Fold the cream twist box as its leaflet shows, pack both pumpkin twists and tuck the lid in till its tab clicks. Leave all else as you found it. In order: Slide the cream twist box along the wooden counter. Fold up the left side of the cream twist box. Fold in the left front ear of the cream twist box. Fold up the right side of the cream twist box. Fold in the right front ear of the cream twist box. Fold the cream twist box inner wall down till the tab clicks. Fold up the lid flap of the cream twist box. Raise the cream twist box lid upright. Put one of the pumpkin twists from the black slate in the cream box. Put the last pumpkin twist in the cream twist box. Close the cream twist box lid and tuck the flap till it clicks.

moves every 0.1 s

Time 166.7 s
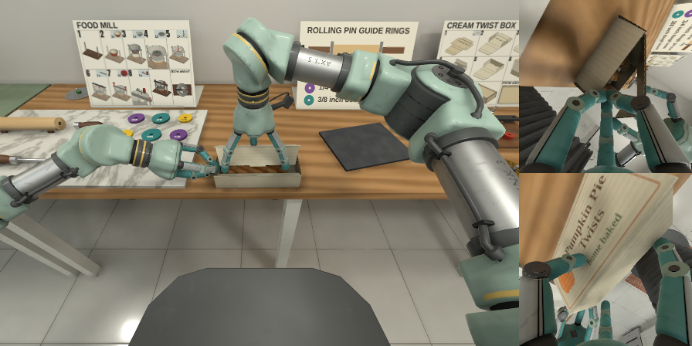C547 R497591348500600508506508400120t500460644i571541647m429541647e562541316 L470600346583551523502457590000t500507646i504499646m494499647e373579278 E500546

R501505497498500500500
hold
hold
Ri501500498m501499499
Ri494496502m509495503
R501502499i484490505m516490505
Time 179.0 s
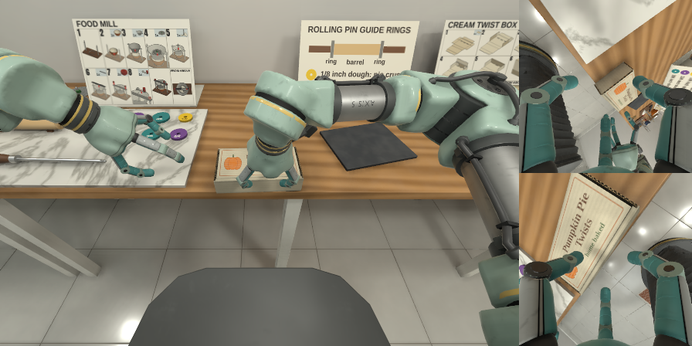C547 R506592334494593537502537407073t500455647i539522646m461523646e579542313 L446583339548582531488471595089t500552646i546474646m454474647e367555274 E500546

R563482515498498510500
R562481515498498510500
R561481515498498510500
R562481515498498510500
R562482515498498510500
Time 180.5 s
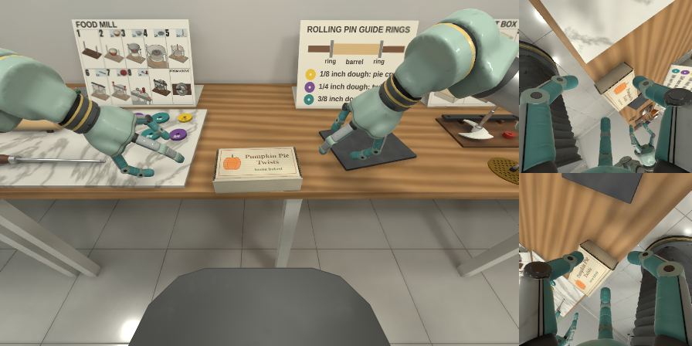C547 R545579344472590532499533406073t500455647i539522646m461523646e619548289 L445583339548582531488471595089t500552646i546474646m454474647e366555274 E500546

hold
hold
hold
hold
hold
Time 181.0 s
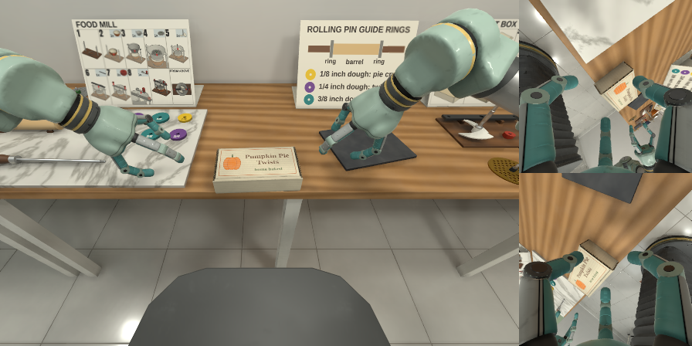C547 R545579344472590532499533406073t500455647i539522646m461523646e619548289 L445583339548582531488471595089t500552646i546474646m454474647e366555274 E500546

done
